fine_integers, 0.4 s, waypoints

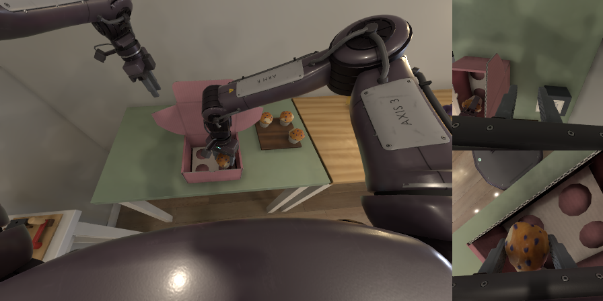R 426 -28 103, -10 -6 -99, 51 85 -10, 59. L 635 203 296, 0 -17 -99, 100 -1 0, 31. Base. Head -6 57. Camera 127 -6 645, 53 -5 -84, -10 -100 0
42586,-2845,10328,-8256,-29440,1302,5920,63483,20329,29566,21449,21206,-1855,3105,0,0,0,-979,10003

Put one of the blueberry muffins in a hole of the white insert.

42610,-2900,6004,-8272,-29469,1270,5762,63434,20341,29603,21442,21211,-1835,3105,7,4,1,-974,10004
